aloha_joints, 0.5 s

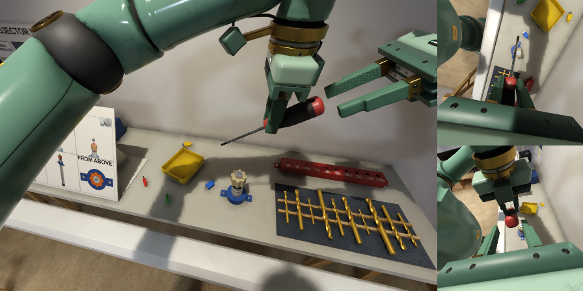R joints 75 50 -32 110 -91 102 121, 415 -150 391, -1 83 -56, 100 2 1, 48. L joints 112 0 -75 80 -130 138 122, 418 -54 338, 2 2 -100, 100 1 2, 26. Torso joints 344. Base. Camera 146 11 524, 72 9 -69, 12 -99 0
[1.959, -0.007, -1.305, 1.395, -2.274, 2.412, 2.132, 0.24, 1.315, 0.879, -0.552, 1.923, -1.584, 1.782, 2.108, 0.44, 0.344, 0.000, 0.000, 0.000]

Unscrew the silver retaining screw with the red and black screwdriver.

[1.960, -0.009, -1.305, 1.394, -2.274, 2.412, 2.132, 0.00, 1.314, 0.880, -0.550, 1.924, -1.583, 1.782, 2.108, 0.44, 0.344, -0.005, 0.045, 0.033]
